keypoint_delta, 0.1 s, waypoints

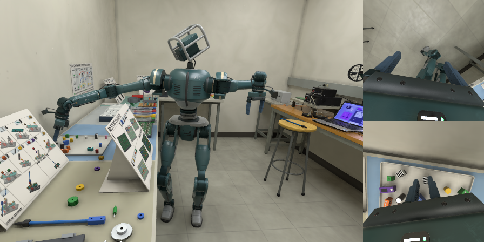R -702 454 1054, -30 94 -15, -46 0 89, 23. L 459 276 1176, -1 100 0, -84 -1 -54, 110. Base. Camera 500, 1 29 96, 100 -5 0

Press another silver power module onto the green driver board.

R497505503499501502501501502 L500500500 B500500500
